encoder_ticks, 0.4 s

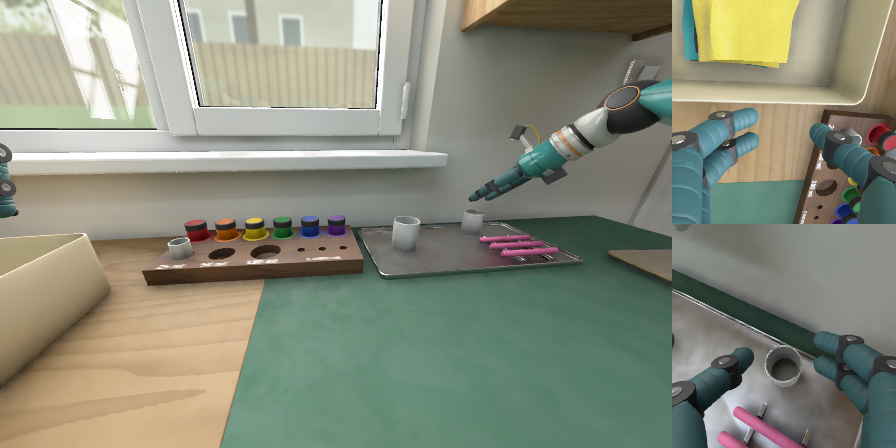R joints 47 72 -33 70 100 -48 60, 625 -459 103, 64 31 -71, 43 -90 0, 50, tips 0 -34 146, 12 33 147, -12 33 146. L joints 103 81 -91 116 -85 72 57, 446 264 163, 18 -1 -98, 98 0 18, 42, tips 0 30 145, 12 -29 147, -12 -29 147. Torso joints 480. Base. Head -12 22. Camera 199 -19 233, 91 -19 -37, -21 -98 0
2580,2871,1670,2844,3181,1499,2725,50,0,-34,146,12,33,147,-12,33,146,3224,2969,1012,3373,1080,2867,2691,42,0,30,145,12,-29,147,-12,-29,147,480,0,0,2048,1912,2298

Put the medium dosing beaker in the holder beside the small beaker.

2578,2870,1668,2847,3175,1505,2732,50,0,-34,146,12,33,147,-12,33,146,3224,2969,1012,3373,1080,2868,2691,42,0,30,145,12,-30,147,-12,-29,147,480,0,0,2048,1912,2299
